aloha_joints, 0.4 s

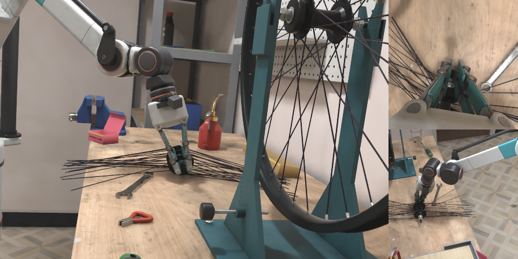R joints -10 35 123 -1 67 -118, 780 128 42, 38 6 -92, -72 -61 -33, 14. Torso joints 18. Camera 1302 -673 275, -52 84 -15, 84 54 10
[-0.171, 0.614, 2.149, -0.010, 1.175, -2.063, 0.12, 0.018]

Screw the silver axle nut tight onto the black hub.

[-0.275, 0.925, 1.872, -0.313, 1.734, -2.044, 0.00, 0.018]
